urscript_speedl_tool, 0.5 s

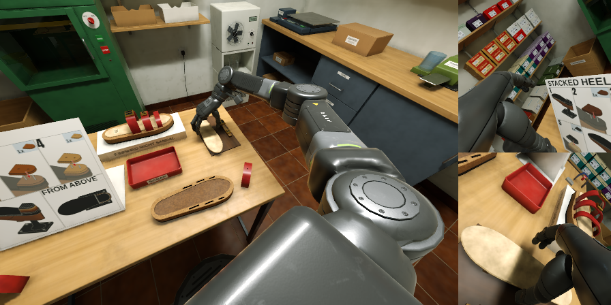R -79 504 551, -3 100 -2, -89 -4 -46, 81, tips 15 -1 125, 24 95 125, 6 95 125, -10 40 66, -22 39 59. L -554 210 103, -38 91 16, 84 41 -35, 96, tips 15 12 123, 24 -106 124, 7 -106 125, -10 -40 66, -22 -39 60. Base. Head -38 48. Camera 553, 2 77 64, 100 -3 0

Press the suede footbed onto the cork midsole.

speedl(in_tool([-0.001, -0.003, 0.051, 0.00, 0.00, -0.02]), a=5) # right
rq_move(39) # right
set_thumb([0.000, 0.000, 0.000]) # right
set_index([0.000, 0.000, 0.000]) # right
set_middle([0.000, 0.000, 0.000]) # right
set_ring([0.000, 0.000, 0.000]) # right
set_little([0.000, 0.000, 0.000]) # right
speedl(in_tool([0.000, 0.000, 0.000, 0.00, 0.00, 0.00]), a=5) # left
rq_move(1) # left
set_thumb([0.000, 0.000, 0.000]) # left
set_index([0.000, 0.000, 0.000]) # left
set_middle([0.000, 0.000, 0.000]) # left
set_ring([0.000, 0.000, 0.000]) # left
set_little([0.000, 0.000, 0.000]) # left
set_base([0.000, 0.000, 0.000])
set_head([0.00, 0.00])
